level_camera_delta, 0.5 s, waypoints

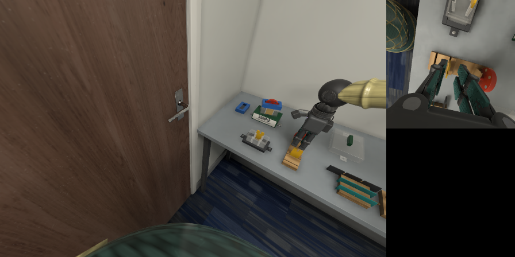R 452 477 431, -1 100 1, 63 0 77, 26. Camera 582, 0 68 73, 100 0 0

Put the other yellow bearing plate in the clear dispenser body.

R511505491500499499500
